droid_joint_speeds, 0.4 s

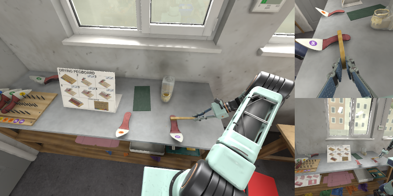R joints 36 71 -3 73 38 79 22, 474 -147 49, -6 77 -64, 99 11 4, 13. Torso joints 410. Base. Head 6 49. Camera 0 143 763, 65 7 -75, 10 -99 0

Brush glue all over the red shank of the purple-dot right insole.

[0.38, -0.19, 0.16, 0.65, 0.13, -0.43, -0.89, 0.93, 0.000, 0.000, 0.000, 0.000, 0.00, 0.00]
